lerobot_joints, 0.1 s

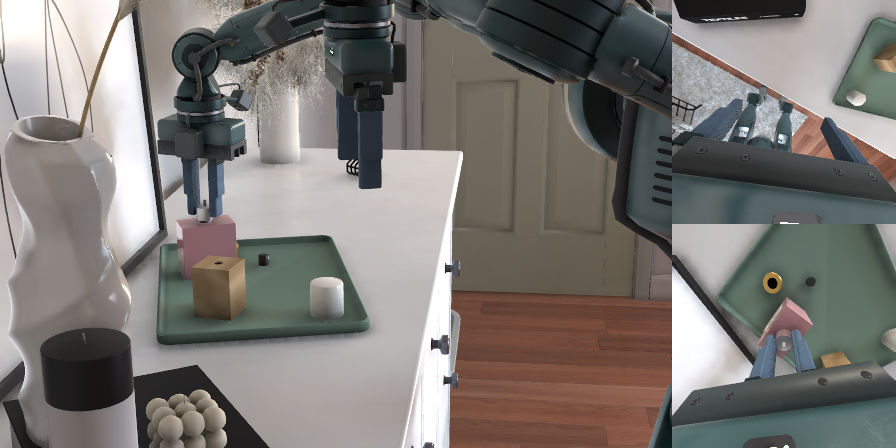R joints -58 142 17 56 -38 68 112, 551 -475 1061, 0 -2 -100, -86 51 -1, 23. L joints 117 7 -91 82 -64 96 -104, 415 -38 1217, 0 0 -100, 0 -100 0, 110. Torso joints 471. Base. Camera 598 1008 1467, -15 -95 -28, -99 16 -2
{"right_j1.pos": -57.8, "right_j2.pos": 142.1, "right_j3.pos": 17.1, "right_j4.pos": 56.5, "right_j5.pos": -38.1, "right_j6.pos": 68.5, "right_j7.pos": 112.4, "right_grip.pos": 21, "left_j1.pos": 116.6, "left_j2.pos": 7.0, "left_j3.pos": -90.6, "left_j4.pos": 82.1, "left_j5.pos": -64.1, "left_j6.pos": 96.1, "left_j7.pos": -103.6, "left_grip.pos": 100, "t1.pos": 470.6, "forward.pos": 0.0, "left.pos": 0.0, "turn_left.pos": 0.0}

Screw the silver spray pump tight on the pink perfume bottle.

{"right_j1.pos": -57.8, "right_j2.pos": 142.1, "right_j3.pos": 17.1, "right_j4.pos": 56.5, "right_j5.pos": -38.1, "right_j6.pos": 68.5, "right_j7.pos": 112.4, "right_grip.pos": 33, "left_j1.pos": 116.6, "left_j2.pos": 7.0, "left_j3.pos": -90.6, "left_j4.pos": 82.1, "left_j5.pos": -64.1, "left_j6.pos": 96.1, "left_j7.pos": -103.5, "left_grip.pos": 100, "t1.pos": 470.7, "forward.pos": 0.0, "left.pos": 0.0, "turn_left.pos": 0.0}
